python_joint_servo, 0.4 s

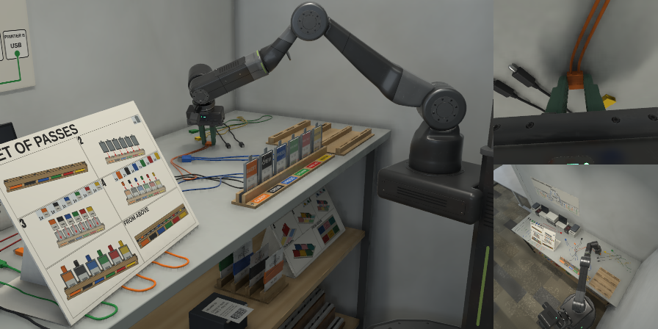R joints -41 65 50 -22 68 -77, 667 339 917, 20 -28 -94, 81 59 0, 20. Torso joints 493. Base. Camera -723 1481 1413, 69 -65 -31, -69 -73 0
arm.servo_j([-0.707, 1.131, 0.869, -0.379, 1.191, -1.345])
arm.gripper.move(0.020)
torso.move(0.493)
base.move(0.000, 0.000, 0.000)

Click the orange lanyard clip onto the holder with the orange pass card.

arm.servo_j([-0.728, 1.107, 0.868, -0.410, 1.198, -1.246])
arm.gripper.move(0.000)
